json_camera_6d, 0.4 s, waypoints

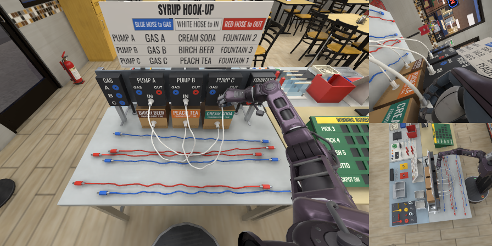R 177 -85 661, -31 25 92, -94 -22 -26, 10, tips 12 27 104, 20 48 105, 5 51 105, -9 36 47, -18 35 43. Base. Head -9 49. Camera 660, 0 -66 -75
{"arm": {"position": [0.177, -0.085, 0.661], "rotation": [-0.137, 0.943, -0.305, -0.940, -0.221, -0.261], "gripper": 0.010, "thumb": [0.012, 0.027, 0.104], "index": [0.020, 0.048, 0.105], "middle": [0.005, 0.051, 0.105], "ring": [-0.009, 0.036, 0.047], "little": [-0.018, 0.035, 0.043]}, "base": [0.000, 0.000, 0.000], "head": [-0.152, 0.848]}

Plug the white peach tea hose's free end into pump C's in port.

{"arm": {"position": [0.177, -0.088, 0.664], "rotation": [-0.141, 0.943, -0.303, -0.939, -0.224, -0.259], "gripper": 0.000, "thumb": [0.013, 0.045, 0.098], "index": [0.018, 0.039, 0.102], "middle": [0.004, 0.042, 0.101], "ring": [-0.009, 0.037, 0.046], "little": [-0.018, 0.035, 0.043]}, "base": [0.000, 0.000, 0.000], "head": [-0.152, 0.847]}
